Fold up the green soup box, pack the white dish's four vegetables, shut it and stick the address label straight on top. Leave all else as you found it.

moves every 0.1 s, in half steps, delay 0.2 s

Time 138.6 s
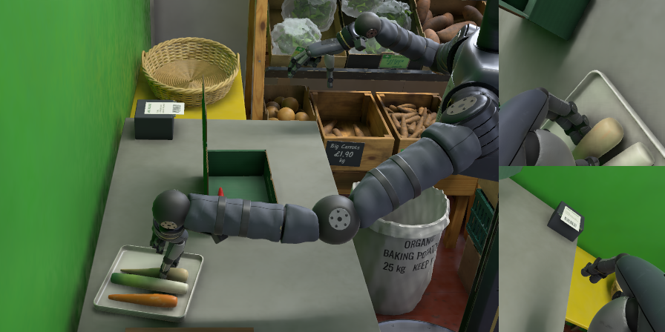C532 R561694689479598502403479510096t515488623i523606624m506607626r490540566l479539560e663684713 L471734520473595486482481403019t515471625i524437625m506439625r491460559l479461553e554684502

L500416500
L506394500r499499499l500499499
L531400498503490503500
L561424498504480504500e548518428
L588452495506474503500t501488497r500498499e573530414
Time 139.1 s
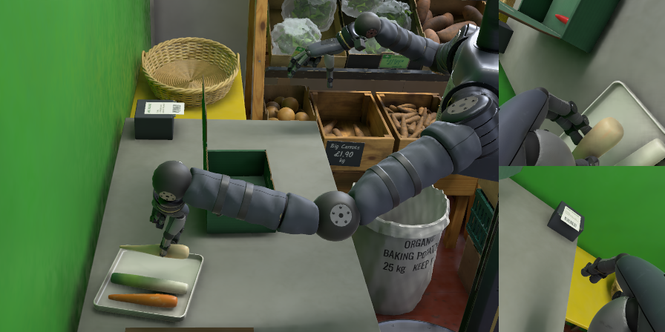C532 R560694690479598502403479510096t515488623i523606624m506607626r490540566l479539560e663684713 L474712520472595486485481403019t515471625i524437626m506439625r490459557l478459551e555681497

L606474494507468505500
L615490494507464505500
L613498496507466505500
L610500499508466506500
L610502513511460506500
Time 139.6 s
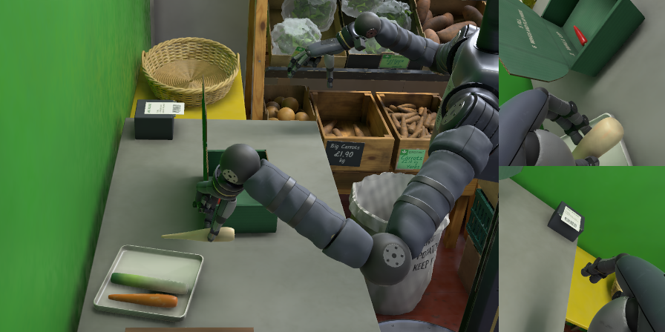C532 R561694689479598502403479510096t515488623i523606624m506607626r490540566l479539560e663685713 L504705518472594482518487403019t515471625i524437626m506439625r490457556l478459551e579688473

L608504528511452506500
L578504558510446507500
L540504591510444507500e496540531
L503506612511446509500e445546562
L477506617510452507500e417552590
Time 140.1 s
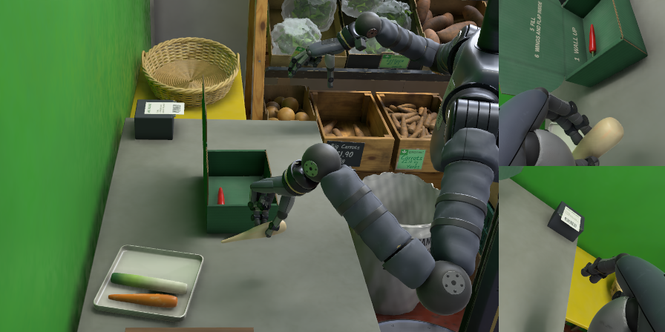C532 R561694689479598502403479510096t515488623i523606624m506607626r490540566l479539560e663684713 L524706533474594478561499421019t515471625i524437626m506439625r490457556l478459551e597696470

L467504615510454507500e411554615
L466502616510456507500
L467502615510456507500
L467502615508456509500
L466504616508456509500
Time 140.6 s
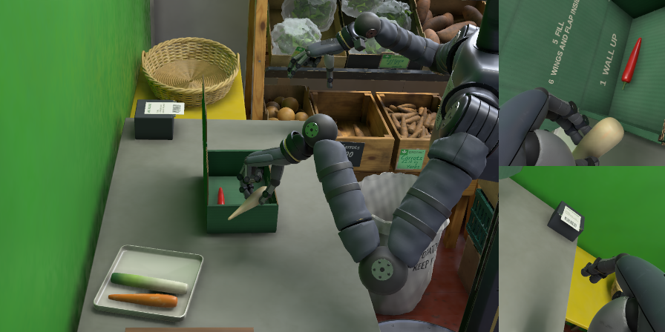C532 R561694689479598502403479510096t515488623i523606624m506607626r490540566l479539560e663685713 L516707564478594476588509454019t515471625i524437626m506439625r490457556l478459551e576709501

L467504615508456509500
L467504615508456509500
L467504612508458509500
L472504599507462507500
L476504580507468507500
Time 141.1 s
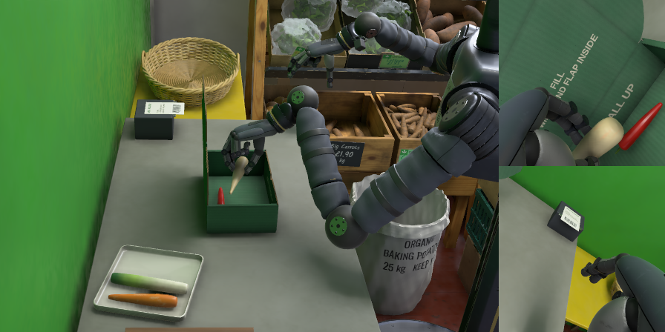C532 R561694689479598502403479510096t515488623i523606624m506607626r490540566l479539560e663684713 L507708596481595475598518493019t515471625i524437626m506439625r490457556l478459551e566709539

L484502548504480504500
L494500517
hold
hold
hold
